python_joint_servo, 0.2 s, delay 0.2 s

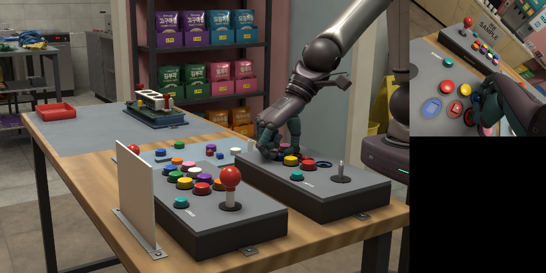R joints 2 14 18 108 -27 24 31, 541 115 43, 0 0 -100, 100 7 0, 11, tips 18 27 106, 18 63 108, 7 43 72, -10 41 65, -22 40 59. Torso joints 506. Camera 1038 922 363, -36 -89 -28, -92 38 -1
arm.servo_j([0.035, 0.247, 0.318, 1.890, -0.467, 0.415, 0.548])
arm.gripper.move(0.011)
arm.move_thumb(0.018, 0.027, 0.106)
arm.move_index(0.018, 0.063, 0.108)
arm.move_middle(0.007, 0.043, 0.072)
arm.move_ring(-0.010, 0.041, 0.065)
arm.move_little(-0.022, 0.040, 0.059)
torso.move(0.506)

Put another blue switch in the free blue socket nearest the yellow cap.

arm.servo_j([0.051, 0.248, 0.335, 1.845, -0.434, 0.458, 0.508])
arm.move_thumb(0.018, 0.028, 0.106)
arm.move_index(0.018, 0.065, 0.108)
arm.move_middle(0.007, 0.043, 0.073)
arm.move_ring(-0.010, 0.041, 0.064)
arm.move_little(-0.021, 0.040, 0.058)
